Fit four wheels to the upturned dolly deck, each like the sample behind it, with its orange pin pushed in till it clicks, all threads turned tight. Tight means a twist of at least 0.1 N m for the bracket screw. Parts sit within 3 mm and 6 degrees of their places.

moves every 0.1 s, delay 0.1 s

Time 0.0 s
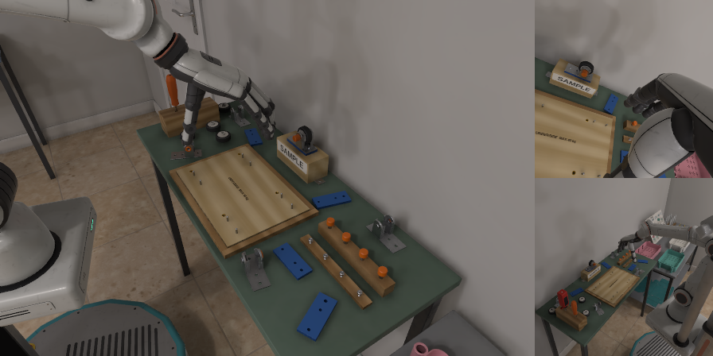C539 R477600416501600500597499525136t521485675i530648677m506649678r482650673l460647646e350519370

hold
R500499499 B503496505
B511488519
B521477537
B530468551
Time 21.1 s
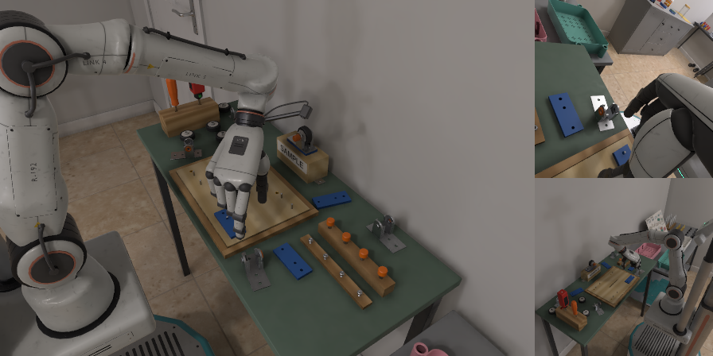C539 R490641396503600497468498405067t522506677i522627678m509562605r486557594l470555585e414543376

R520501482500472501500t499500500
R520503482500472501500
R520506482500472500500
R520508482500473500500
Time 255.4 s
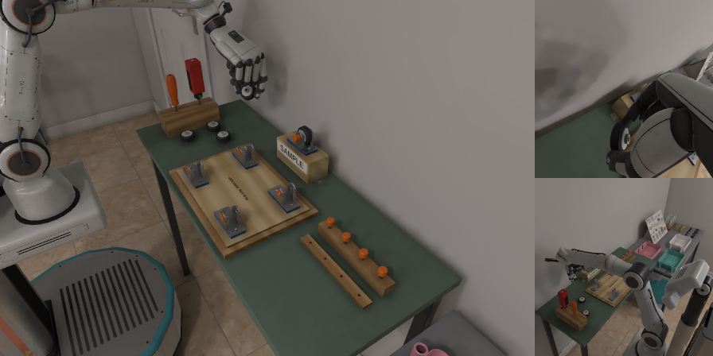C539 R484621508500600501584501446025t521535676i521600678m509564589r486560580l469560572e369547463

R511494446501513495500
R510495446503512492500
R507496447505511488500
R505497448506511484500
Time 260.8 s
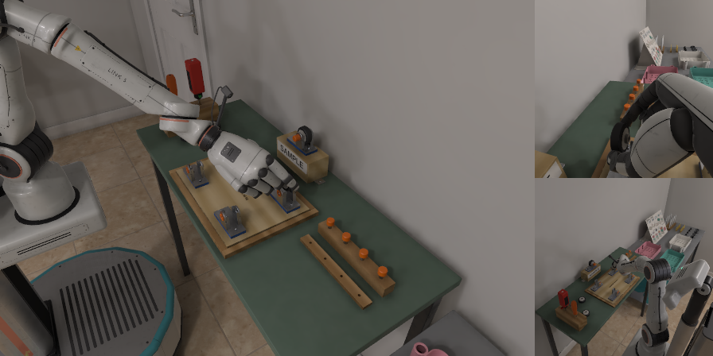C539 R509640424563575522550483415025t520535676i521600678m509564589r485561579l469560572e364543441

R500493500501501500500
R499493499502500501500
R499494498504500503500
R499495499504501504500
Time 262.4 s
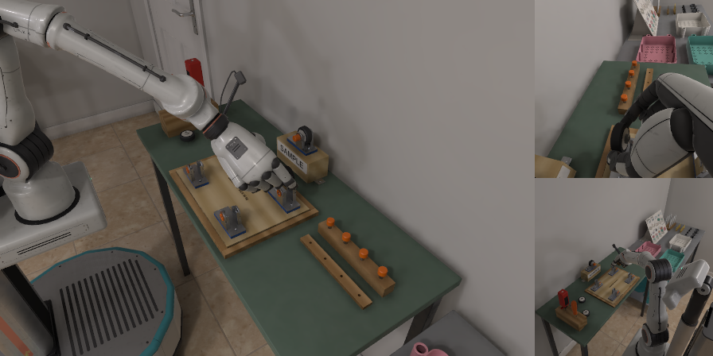C539 R509636423551578538547512412025t520535676i521600678m509564589r485561579l469560572e364543440

R500499500508501506500
R499500499508501506500
R499499499507501505500
hold
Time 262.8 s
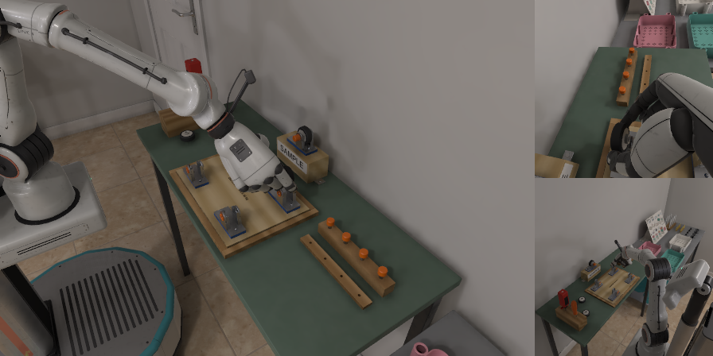C539 R508636423544577546543527414025t520535676i521600678m509564589r485561579l469560572e367544438

hold
hold
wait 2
R500501499500499501500
R501503499500498502500
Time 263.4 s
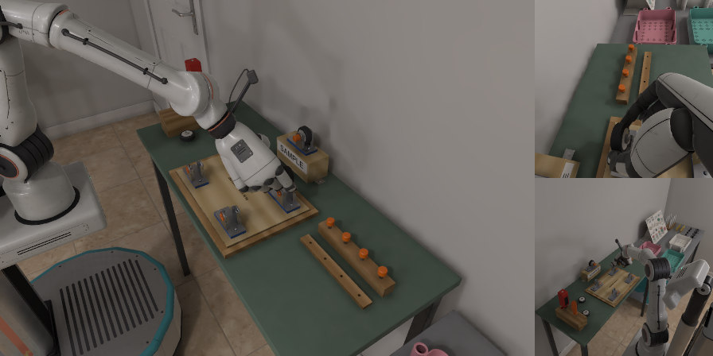C539 R508636423543577547543529414025t520535676i521600678m509564589r485561579l469560572e367544438

R501503499
R501502499499499500500
R500504499
R499505500
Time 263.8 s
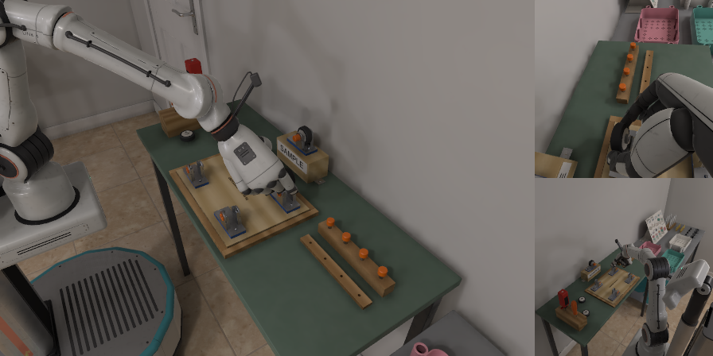C539 R509638423541578547544529415025t520535676i521600678m509564589r485561579l469560572e369544437

R499504500t504524494
R500502500
R501501501
R501500502
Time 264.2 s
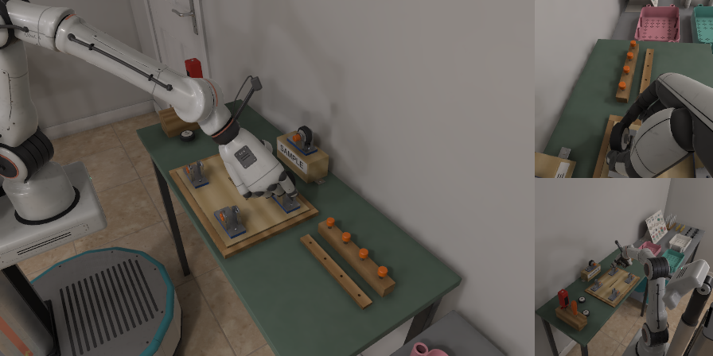C539 R509640423541578547544529415025t522535677i521600678m509564589r485561579l469560572e370545437

R501500501501500499500
R500500501502500496500
R498502500504500493500
R497503500505500491500
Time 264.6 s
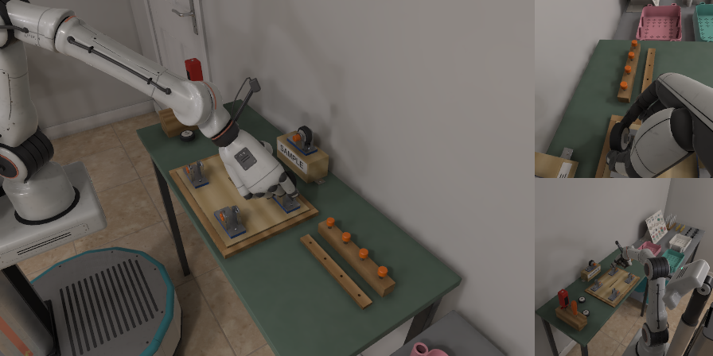C539 R510640423543575549545529416025t522535677i521600678m509564589r485561579l469560572e370545437

R496504499505499492500
R496503498504500493500
hold
R498499500
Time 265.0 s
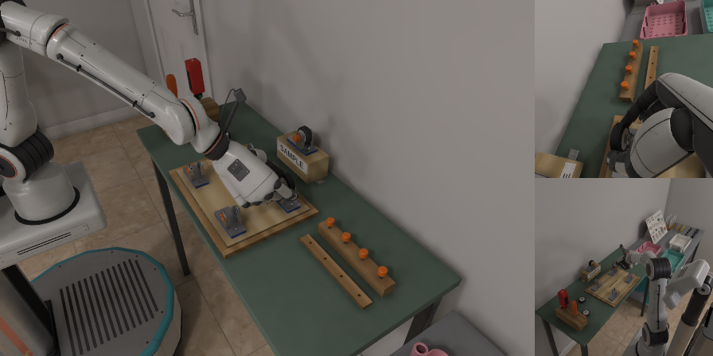C539 R509642422551567554548529418025t522535677i521600678m509564589r485561579l469560572e368544436

hold
Rt501524493
hold
R499503500
R499508500
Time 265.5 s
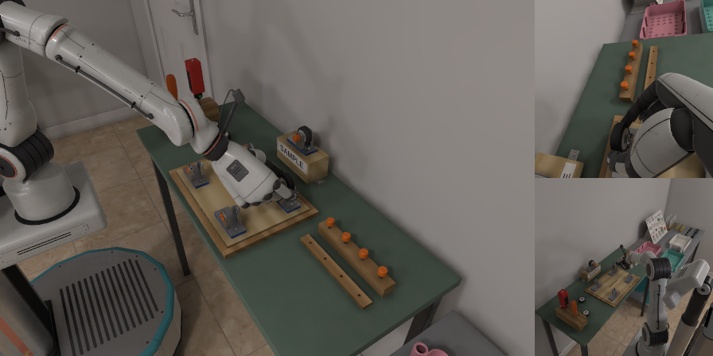C539 R509641422551567554548530418025t521535676i521600678m509564589r485561579l469560572e368544436

R499511500
R499511500
R499509500
R499507500
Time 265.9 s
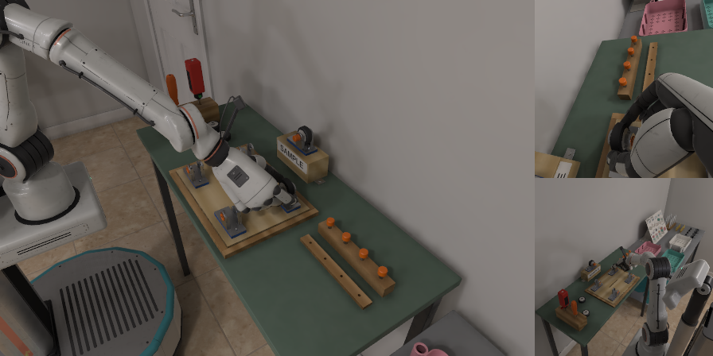C539 R509646422551567554548530418025t521535676i521600678m509564589r485561579l469560572e370545436

R500503500
hold
R499502501
hold
Rt501519496i502484496
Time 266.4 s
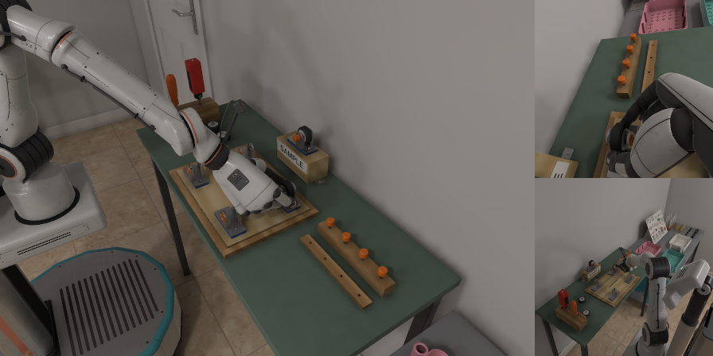C539 R509647422551567554548529418025t522535676i522599677m509564589r485561579l469560572e370545435

R499501501t500506499i501494499
Rt500499500i500501500
R500500501t500499500i500501500
R500499501t500499500i500502500
Rt500498500i500502500
R499496500t500493500i500506500m500499502r500499502l500499502
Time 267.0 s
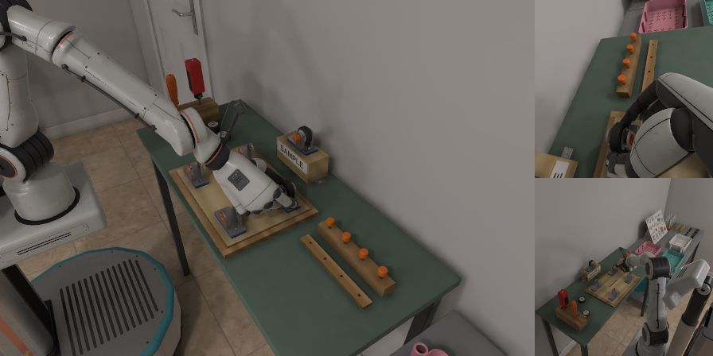C539 R509648423551567554548530418029t522532676i522601678m509564589r485561579l469560572e371545435

R499493500t500492500i500507500m500499508
R499489500m500497510r500498508l501497507
R499485500m500499510r500498506l502496506
R499482500m500500508r500499504l501498507
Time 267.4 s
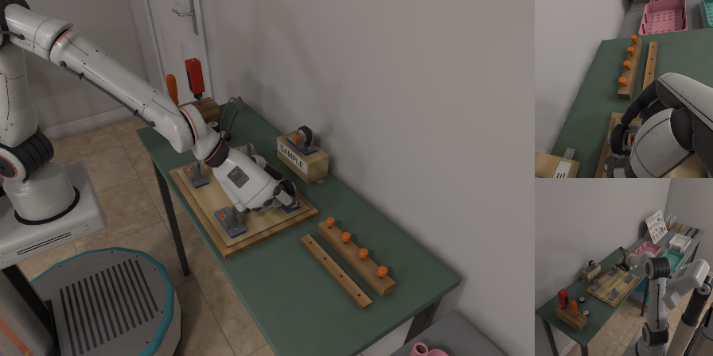C539 R509644422551567554548529418039t522524676i522609678m509561598r486558585l469557577e368544436

R499477500r500500503l500501504
R500472500r500500503l500501504
R500474500m500500501r500500503
R499480500r500500503
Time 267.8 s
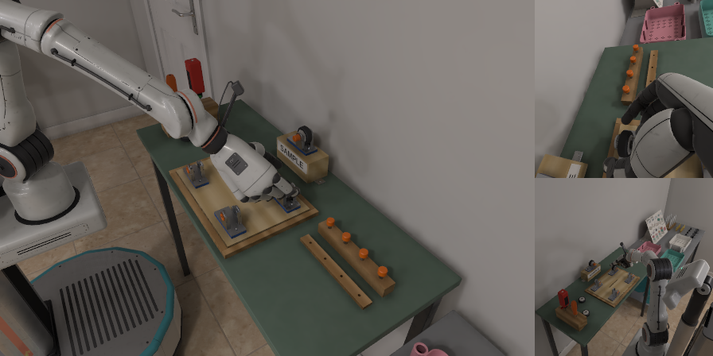C539 R509635422551567554548529418040t522524676i522609678m509562605r486558589l469557582e365543437

R500489500r500500503l501499501
hold
R499500501r500499502
R499499501
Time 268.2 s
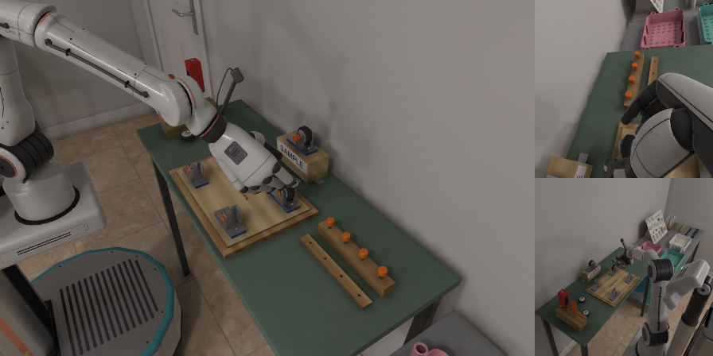C539 R509630422551567554548530418040t522524676i522609678m509562605r486558593l469556584e363543437

B500499500
B498494500
B494485500
B489475500
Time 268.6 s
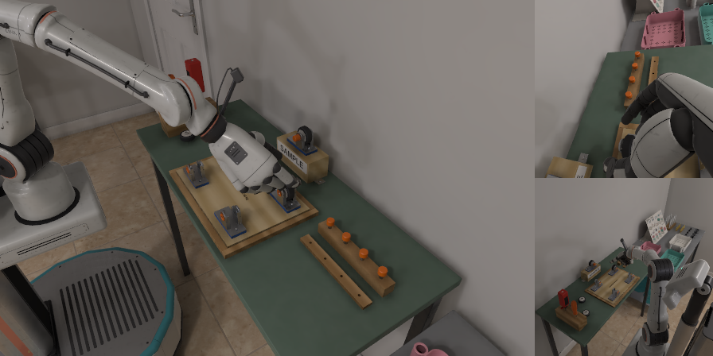C539 R509630422551567554548529418040t522524676i522609678m509562605r486557594l470555584e363543436

B485465500
B482456500
B479449500
B477444500
